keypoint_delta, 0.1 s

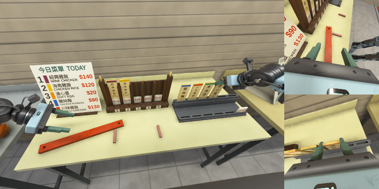R 453 382 489, -8 72 69, 99 0 12, 51. L -325 423 261, 77 61 18, 22 0 -98, 69. Base. Head -7 44. Camera 1364, 0 69 72, 100 0 0

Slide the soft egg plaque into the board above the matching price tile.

R500494500511500501489500499 B500500500
